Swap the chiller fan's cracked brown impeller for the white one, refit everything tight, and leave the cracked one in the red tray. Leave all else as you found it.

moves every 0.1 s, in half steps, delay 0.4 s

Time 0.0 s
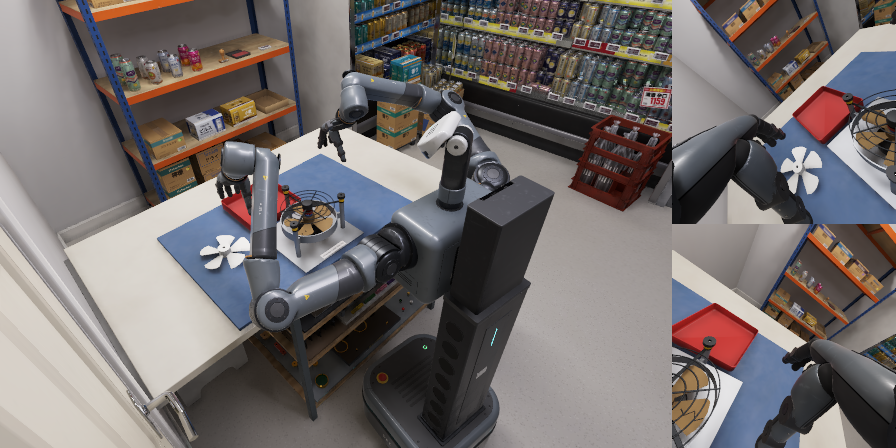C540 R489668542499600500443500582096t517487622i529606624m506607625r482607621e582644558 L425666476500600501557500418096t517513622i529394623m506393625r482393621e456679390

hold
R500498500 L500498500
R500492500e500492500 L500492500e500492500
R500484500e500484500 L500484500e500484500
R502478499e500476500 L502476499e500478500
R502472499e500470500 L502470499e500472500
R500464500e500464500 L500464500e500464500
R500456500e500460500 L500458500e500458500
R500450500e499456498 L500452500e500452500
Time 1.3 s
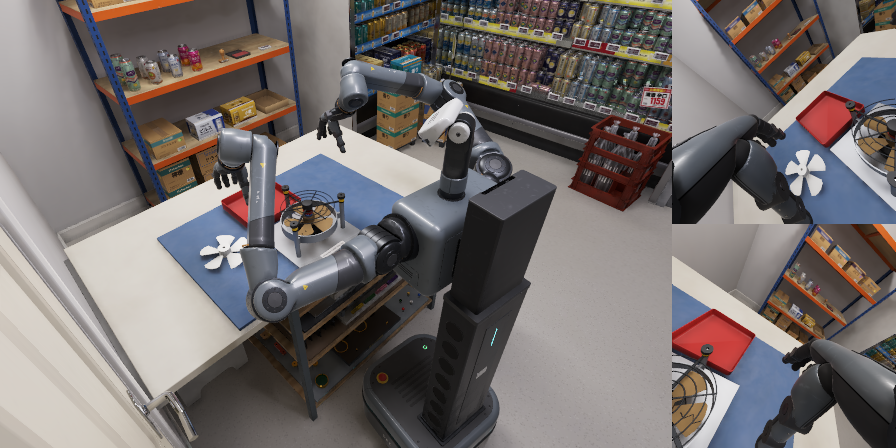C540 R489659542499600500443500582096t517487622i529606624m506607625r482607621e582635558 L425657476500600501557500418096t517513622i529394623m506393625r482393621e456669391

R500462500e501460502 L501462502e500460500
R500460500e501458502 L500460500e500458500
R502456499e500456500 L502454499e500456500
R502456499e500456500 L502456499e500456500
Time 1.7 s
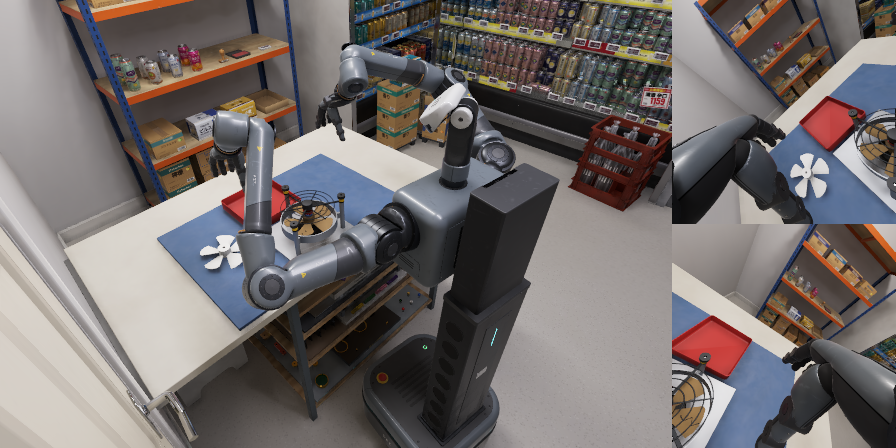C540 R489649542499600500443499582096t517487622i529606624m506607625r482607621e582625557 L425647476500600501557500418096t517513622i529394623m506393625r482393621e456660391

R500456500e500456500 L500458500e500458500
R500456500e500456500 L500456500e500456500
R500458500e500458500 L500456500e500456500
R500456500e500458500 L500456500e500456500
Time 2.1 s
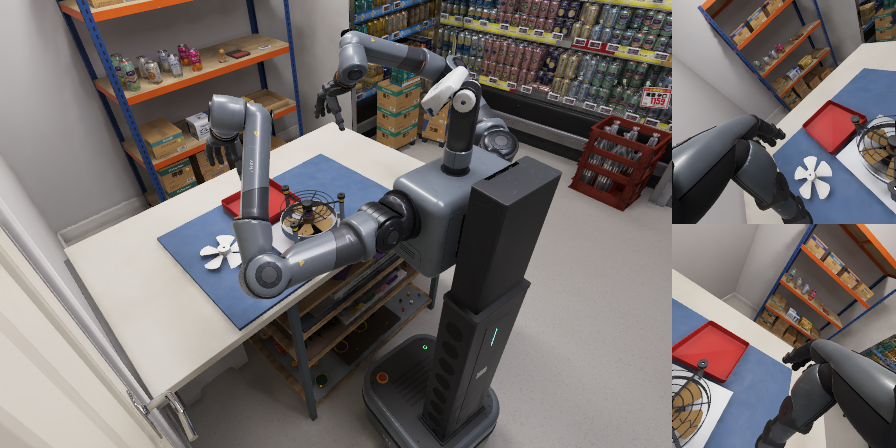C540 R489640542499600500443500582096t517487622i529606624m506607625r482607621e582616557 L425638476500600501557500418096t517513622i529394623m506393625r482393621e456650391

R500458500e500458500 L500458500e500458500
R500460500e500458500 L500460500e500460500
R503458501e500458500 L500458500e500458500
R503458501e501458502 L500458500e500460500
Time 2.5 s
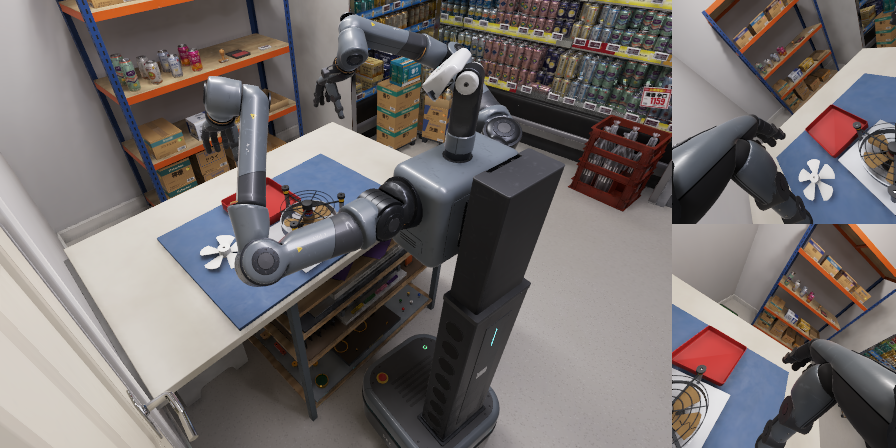C540 R489630542499600500443500582096t517487622i529606624m506607625r482607621e582607557 L425628476500600501557500418096t517513622i529394623m506393625r482393621e456641391

R500458500e500456500 L502456499e500458500
R500456500e500456500 L503456501e500456500
R500454500e500456500 L500456500e500456500
R500456500e500456500 L500456500e500456500
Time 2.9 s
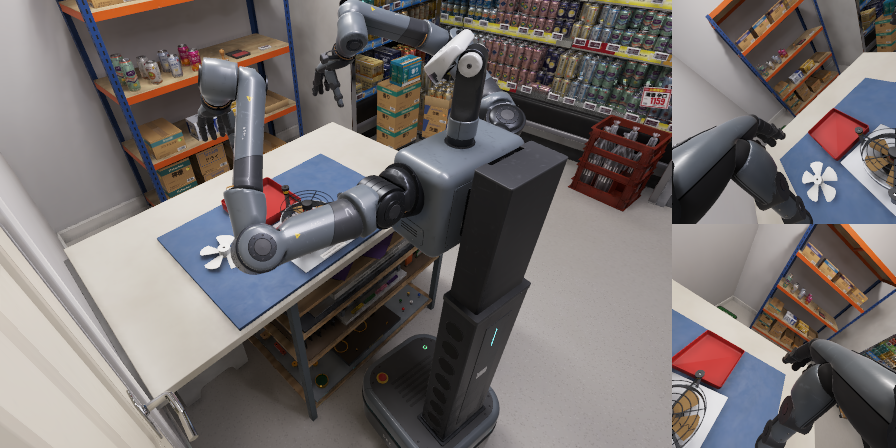C540 R489621542499600500443500582096t517487622i529606624m506607625r482607621e582598557 L425619476500600501557500418096t517513622i529394623m506393625r482393621e456632391

R500458500e500456500 L500458500e500456500
R500456500e500456500 L500456500e500456500
R502454499e500456500 L500454500e500454500
R502454499e500456500 L502454499e500456500
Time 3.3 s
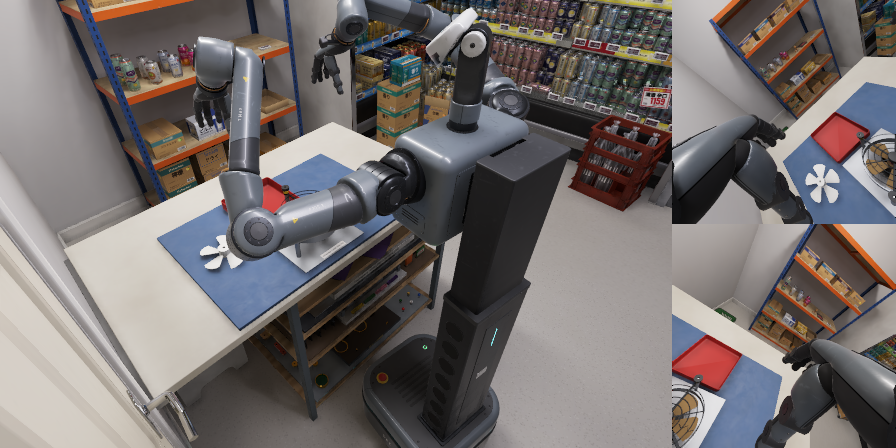C540 R489611542499600500443500582096t517487622i529606624m506607625r482607621e582588557 L425609476500600501557500418096t517513622i529394623m506393625r482393621e456622391

R500458500e500458500 L502458499e500458500
R500458500e500458500 L500458500e500458500
R500460500e500458500 L500460500e500458500
R500458500e500458500 L500458500e500458500
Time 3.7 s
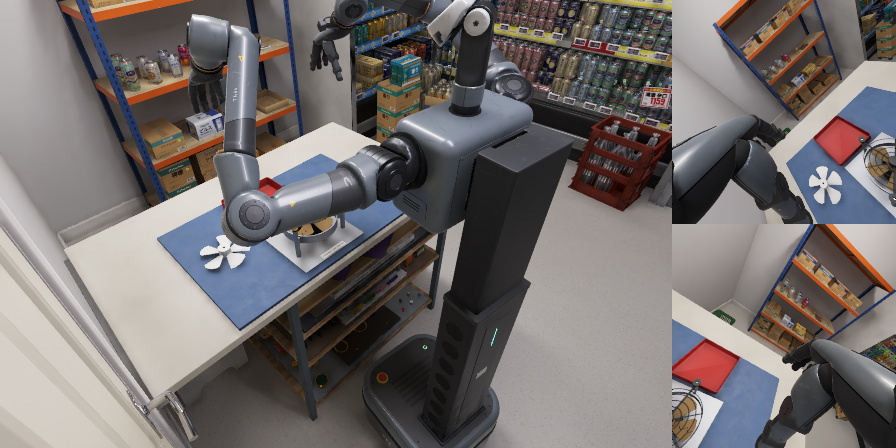C540 R489602542499600500443500582096t517487622i529606624m506607625r482607621e582578557 L425600476500600501557500418096t517513622i529394623m506393625r482393621e456613391

R500460500e500460500 L500460500e500460500
R502464499e501462502 L500464500e500464500
R502472499e502466504 L502472499e501470497
R500480500e501476502 L503480501e501478497
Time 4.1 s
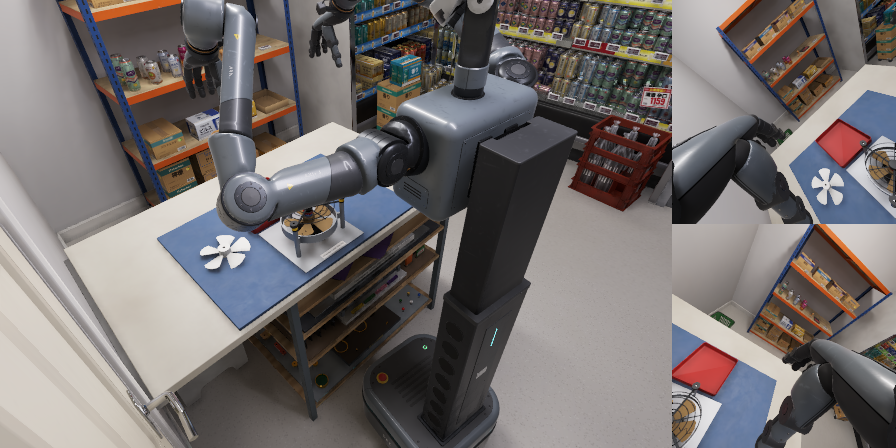C540 R489593542499600500443500582096t517487622i529606624m506607625r482607621e582569557 L425591476500600501557500418096t517513622i529394623m506393625r482393621e456603391

R500490500e500488500 L501488502
hold
hold
hold
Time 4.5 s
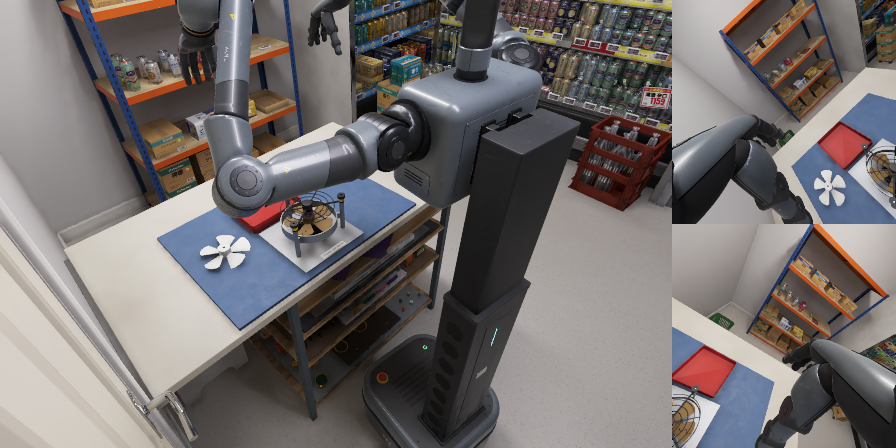C540 R489585542499600500443499582096t517487622i529606624m506607625r482607621e582561558 L425583476500600501557500418096t517513622i529394623m506393625r482393621e456596390

hold
hold
B495500500
B484500500
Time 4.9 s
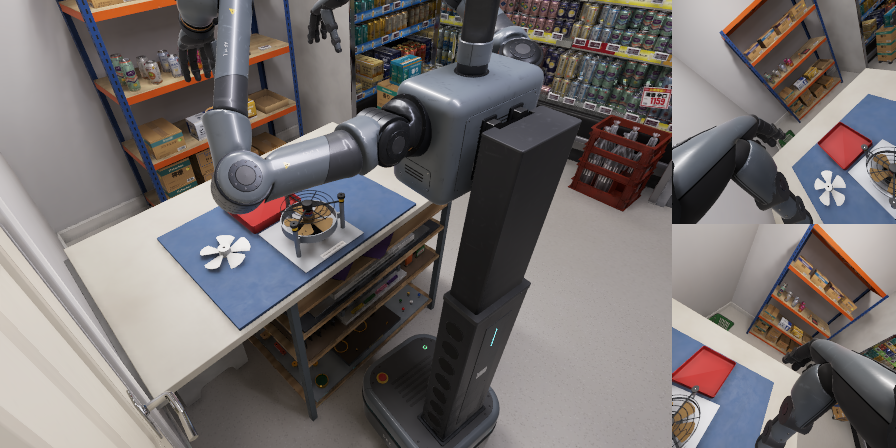C540 R489584542499600500443500582096t517487622i529606623m506607625r482607621e582559558 L425582476500600501557500418096t517513622i529394623m506393625r482393621e456594390

B469500500
B455500500
R514490482 B447500500
B443500500
B446500500
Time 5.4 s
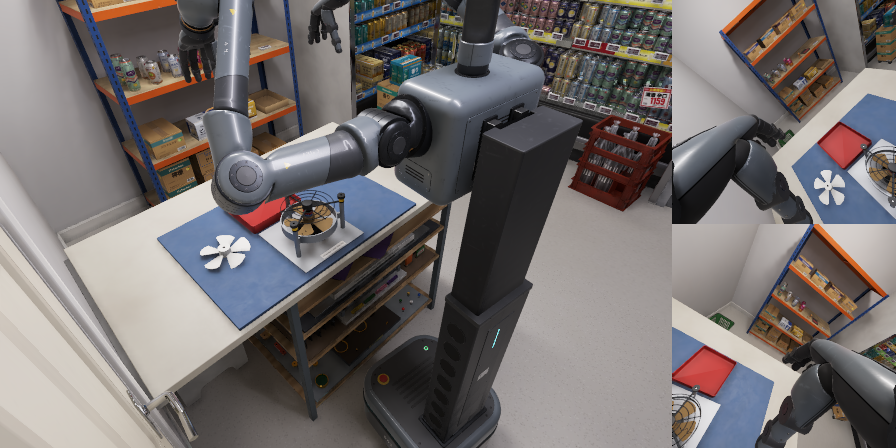C540 R489584541500600500443500582096t517487622i529606623m506607625r482607621e584559555 L426582475500600500557500418096t517513622i529394623m506393625r482393621e458594388

B453500500
B465500500
B480500499
B494500501
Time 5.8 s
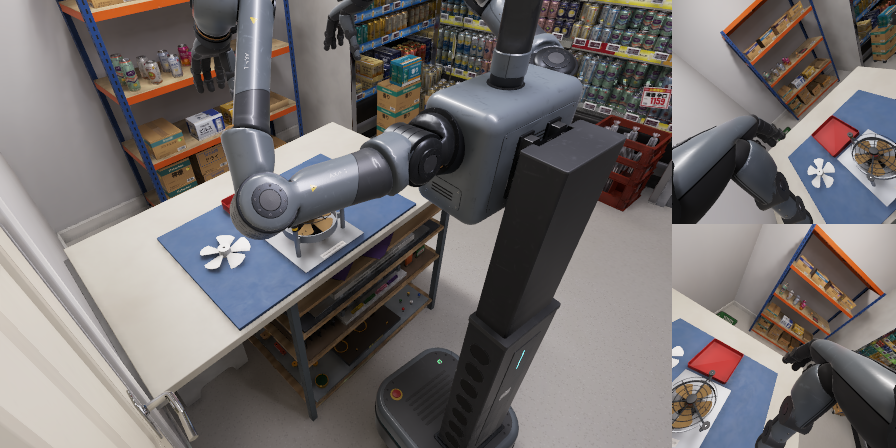C540 R503583522499600500443499582096t517487622i529606623m506607625r482607621e596559538 L439581455500600501557500418096t517513622i529394623m506393625r482393621e470594370

B500500507
B501500517
B500500527
R502496490 L501498488 B500500537
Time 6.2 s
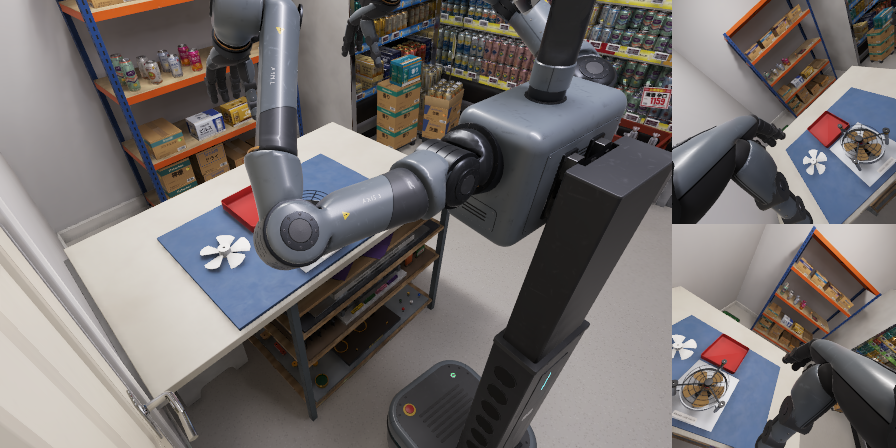C540 R513583508499600501443499582096t517487622i529606623m506607625r482607621e605559525 L449581441500600501557501418096t517513622i529394623m506393625r482393621e479594357

R501496487 L503498486 B500500545
B500500553
B500500558
B500500564
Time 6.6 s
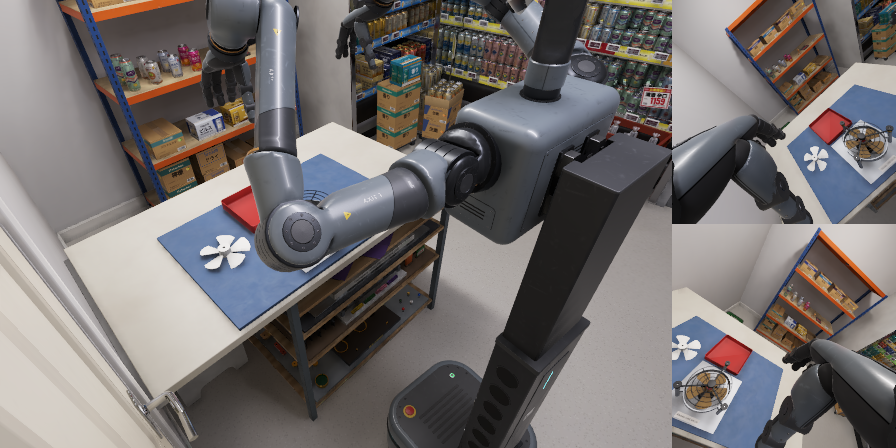C540 R507584507499600500440500580096t517487622i529606623m506607625r482607621e601559525 L447582438500600500560500420096t517513622i529394623m506393625r482393621e481594353

L500500502 B500500570
B500500574
R503498494 L503498494 B500500578
B500500581
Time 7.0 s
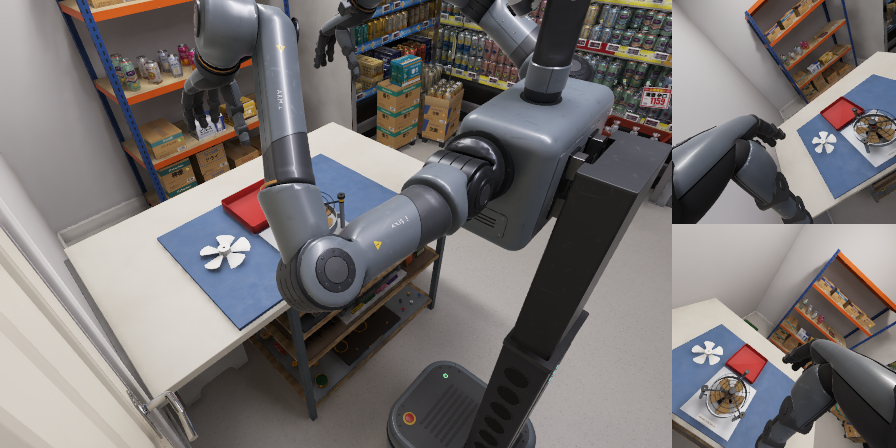C540 R495583490499600500428499570096t517487622i529606623m506607625r482607621e584559524 L445582413500600501572500430096t517513622i529394623m506393625r482393621e492594336

B500500583
B500500583
B500500582
B500500581
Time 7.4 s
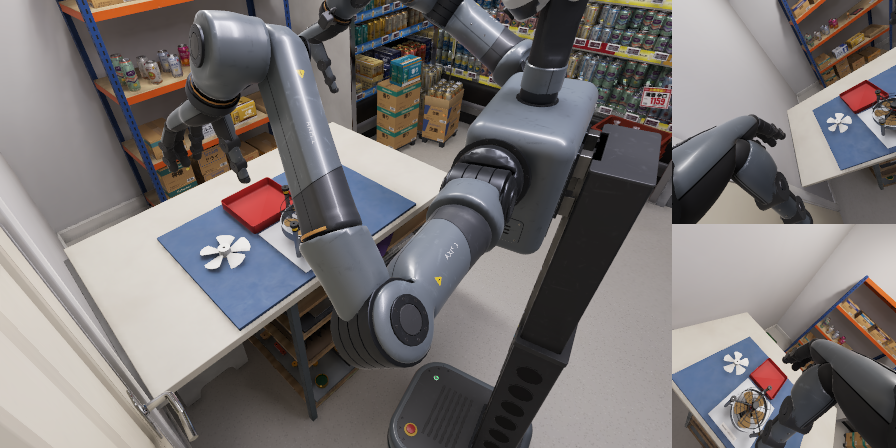C540 R482584471499600500417500555096t517487622i529606623m506607625r482607621e560559519 L448582386500600500583500445096t517513622i529394623m506393625r482393621e511594315

B500500578
B500500574
B500500569
B500500563
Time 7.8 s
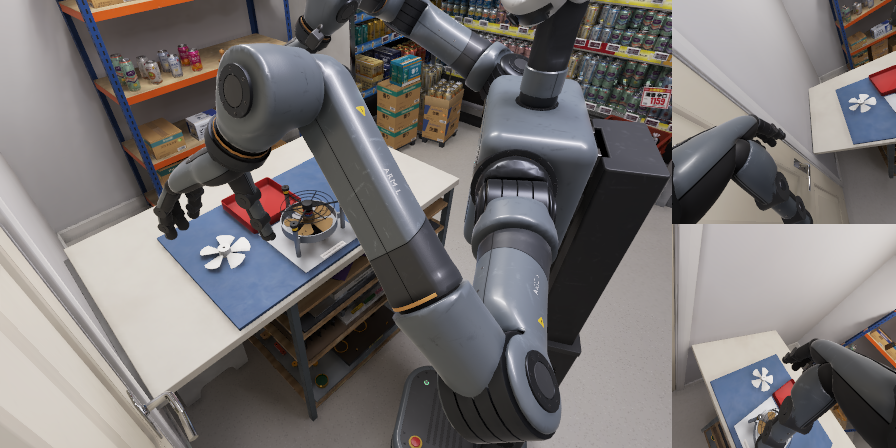C540 R471584437500600500405500530096t517487622i529606623m506607625r482607621e535559507 L461582346500600501595500470096t517513622i529394623m506393625r482393621e538594297

B500500556
B500500549
R500500504 L498498503 B500500541
L498500503 B500500533
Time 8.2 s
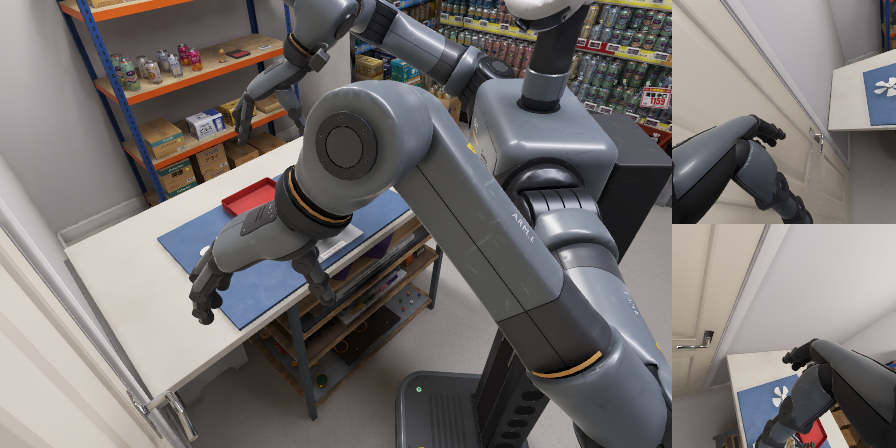C540 R469584408500600500400500508096t517487622i529606623m506607625r482607621e516559491 L480582317500600501600500492096t517513622i529394623m506393625r482393621e566594288

B500500523
L498500503 B500500514
R498500506
hold
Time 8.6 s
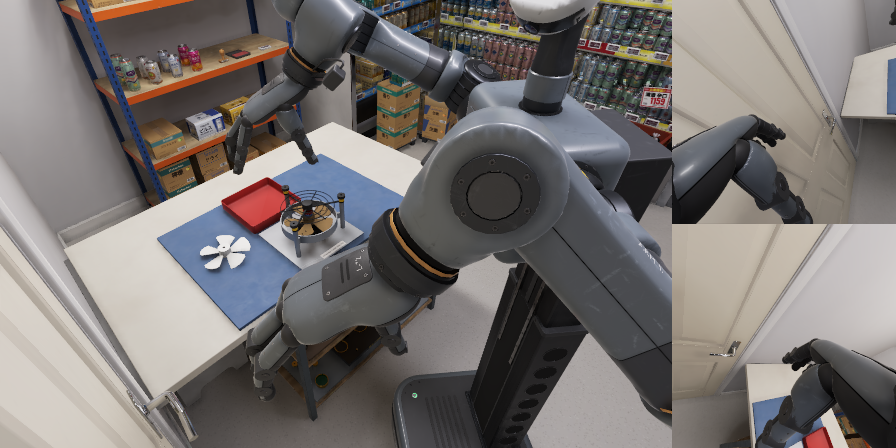C540 R471584389500600500400499492096t517487622i529606623m506607625r482607621e505559478 L496581301500600501600500507096t517513622i529394623m506393625r482393621e585594284

hold
hold
R501498498
hold
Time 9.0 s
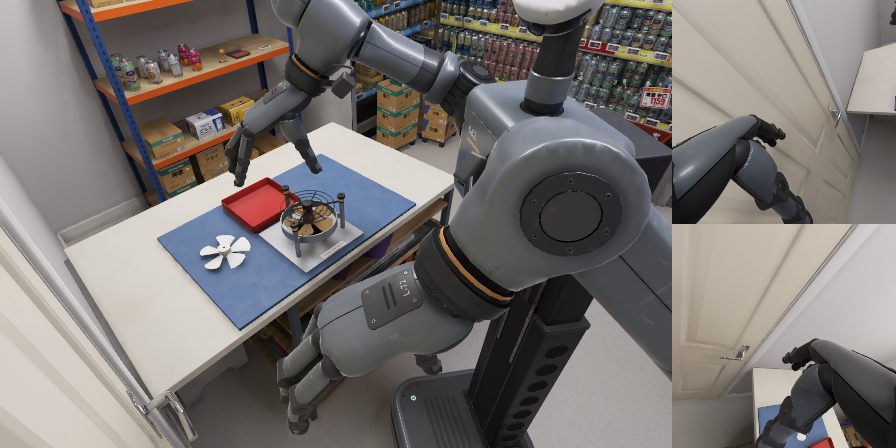C540 R473584383499600500401499487096t517487622i529606623m506607625r482607621e502559474 L502582296499600501599500512096t517513622i529394623m506393625r482393621e592594284

R501500498 L500500500
hold
hold
hold
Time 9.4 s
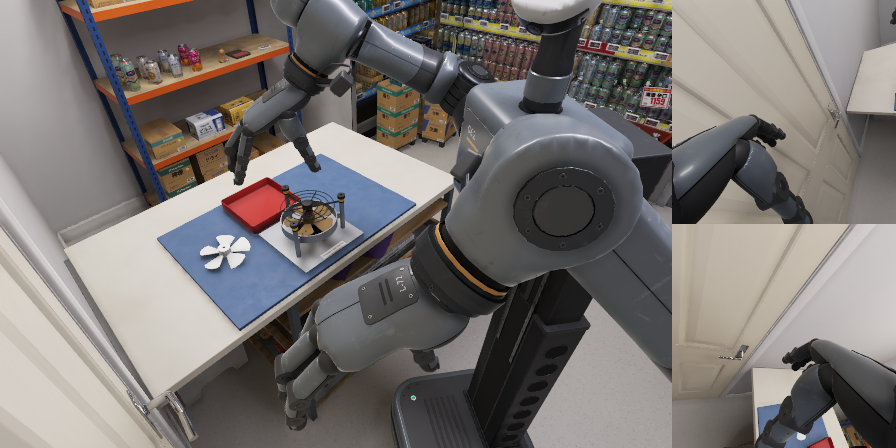C540 R472584384500600499401500488096t517487622i529606623m506607625r482607621e502559474 L501581297500600500599500512096t517513622i529394623m506393625r482393621e591594284

E498500
E485501
E461502
E429503
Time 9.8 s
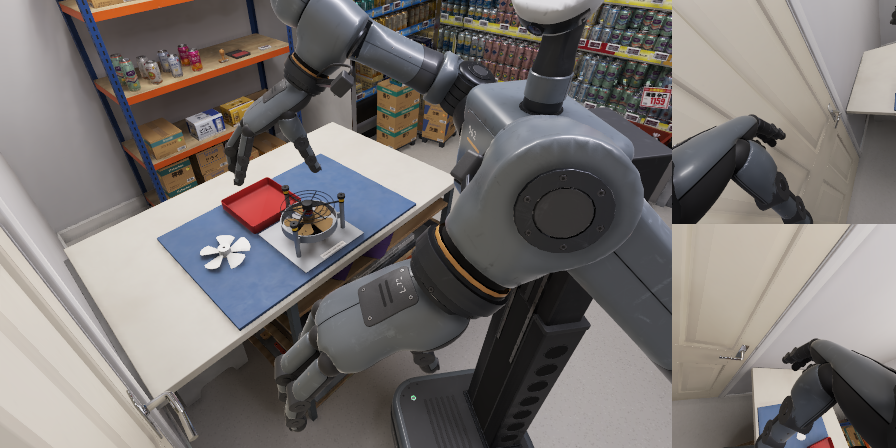C540 R472584384500600500401499488096t517487622i529606623m506607625r482607621e502559474 L501582297500600500599500512096t517513622i529394623m506393625r482393621e591594284

E397504
E370505
E353505
E346506
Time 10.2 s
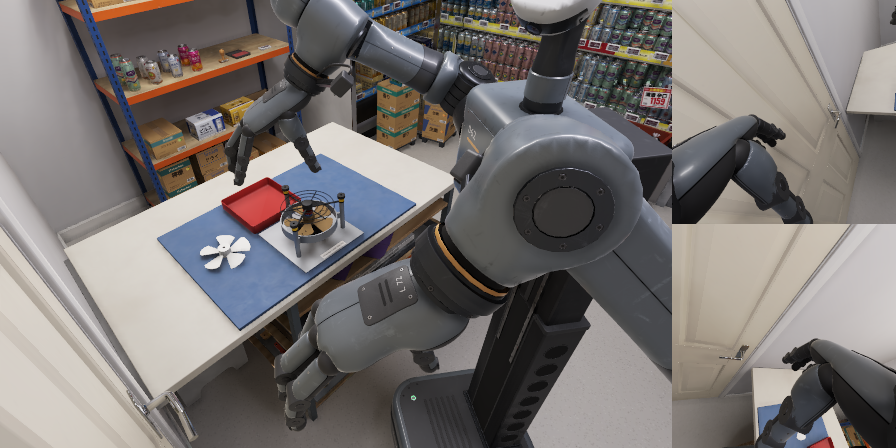C540 R472584384500600500401500488096t517487622i529606623m506607625r482607621e502559474 L501582297500600500599500512096t517513622i529394623m506393625r482393621e591594284

E347506
E360505
E382504
E411503
